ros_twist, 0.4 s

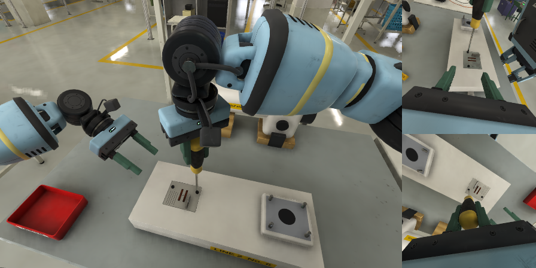R 408 43 224, 0 1 -100, -55 83 1, 29. L 447 182 137, -28 -80 -53, -95 32 1, 60. Base. Head 6 45. Camera 163 8 527, 71 7 -70, 10 -99 0

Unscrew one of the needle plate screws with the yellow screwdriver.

right_twist: {linear: {x: -0.001, y: 0.000, z: 0.023}, angular: {x: -0.01, y: -0.02, z: 0.06}}
right_gripper: {position: 0.000}
left_twist: {linear: {x: 0.000, y: 0.000, z: 0.000}, angular: {x: 0.00, y: 0.00, z: 0.00}}
left_gripper: {position: 0.060}
cmd_vel: {linear: {x: 0.000, y: 0.000}, angular: {z: 0.000}}
head: {pan: 0.00, tilt: 0.00}
